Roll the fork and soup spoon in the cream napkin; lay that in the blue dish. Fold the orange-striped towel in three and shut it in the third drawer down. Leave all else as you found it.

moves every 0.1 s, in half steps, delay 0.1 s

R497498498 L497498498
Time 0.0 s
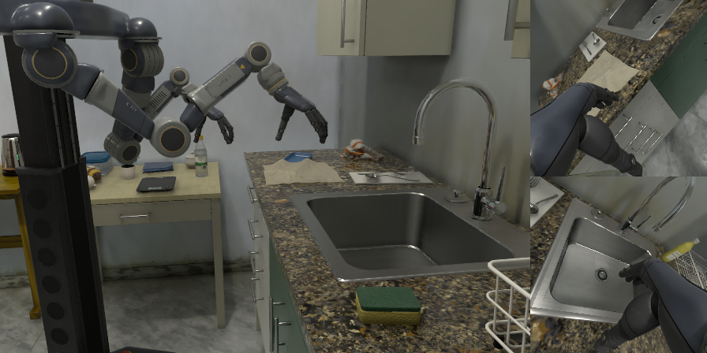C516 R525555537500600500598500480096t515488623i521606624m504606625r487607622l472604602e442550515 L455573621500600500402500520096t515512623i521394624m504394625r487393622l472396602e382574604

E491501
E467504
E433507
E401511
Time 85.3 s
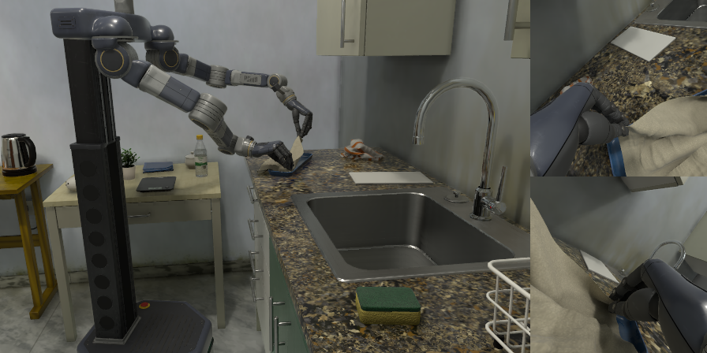C516 R521596630565575486570434473000t515542625i523551626m504550626r487547622l472550609e458542574 L535579678496598479405503532000t515459626i522449626m508450627r487453622l472451610e447525740

R477458498507496517500t505538482i496478490 L483496505506500487500
R477458498507496517500e511474468 L485498505508498487500
R479458497507496517500i496477489 L485498507508498489500
R479460497507496519500 L485498507506500489500e487494510
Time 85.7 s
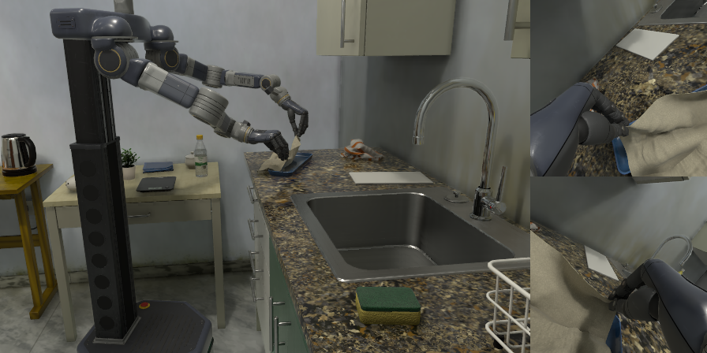C516 R516587630555583492579445472000t516544625i522552626m509551627r487547622l472549609e460537567 L533578680505599484406510532000t515459626i522449626m508450627r487453622l472451610e442525743

R482464499507498517500 L486498504506500489500
R488476498504498510500 L490498502
hold
L498498498
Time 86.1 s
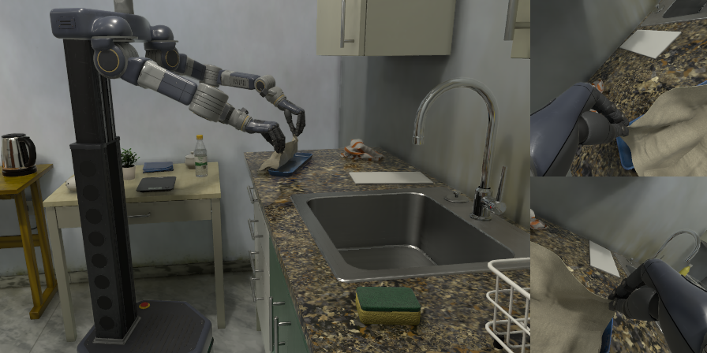C516 R514582630548588495583453472000t516544625i522552626m508551627r487547622l472549609e460534563 L531578681510599487406514532000t515459626i522449626m508450627r487453622l472451610e440524745

hold
hold
hold
hold
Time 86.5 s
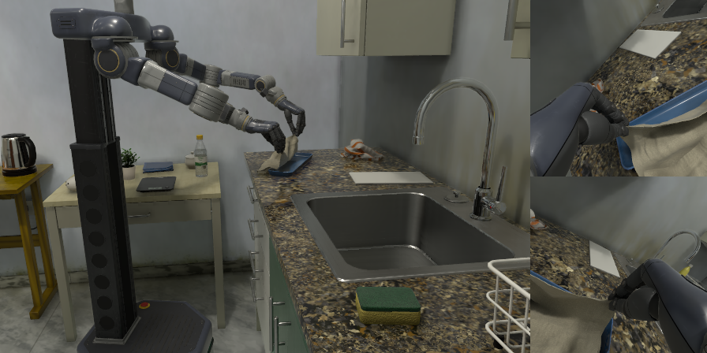C516 R514582630548588495583453472000t516544625i522552626m508551627r487547622l472549609e460534563 L531578681510599487406513532000t515459626i522449626m508450627r487453622l472451610e440524745

hold
hold
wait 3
L497498496e497528492
Le489558484
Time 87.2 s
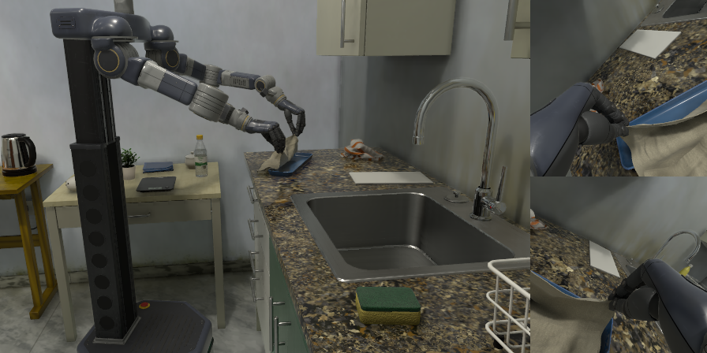C516 R514582630548587495583452472000t516544625i522552626m508551627r487547622l472549609e460534563 L531578681510599487406513532000t515459626i522449626m508450627r487453622l472451610e440527744

Le486572476
Le487572470
L498498498e490568465
Le492564461
